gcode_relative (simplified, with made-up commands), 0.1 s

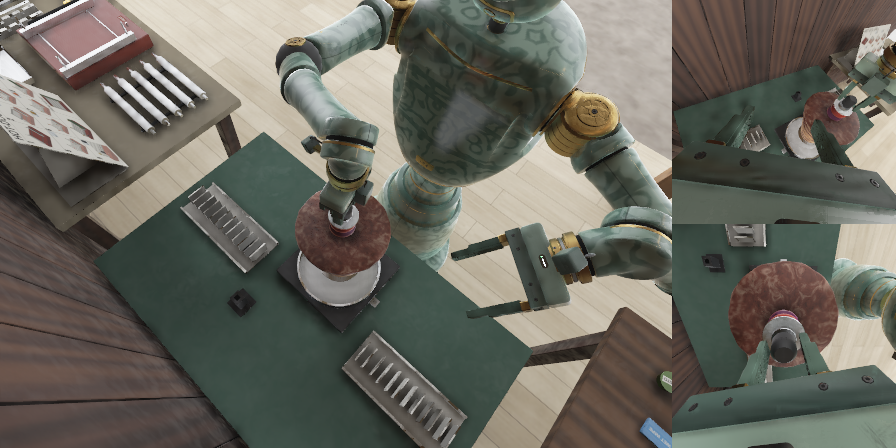R 510 -2 393, -2 1 -100, -97 -23 1, 42. L 520 253 497, 61 -54 -57, -65 -76 1, 80. Base. Camera 777 195 1018, -33 -27 -90, -67 74 3

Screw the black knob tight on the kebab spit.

T1 G91 G1 X0.0 Y0.0 Z0.0 A0.3 B0.2 C11.5 S42.7
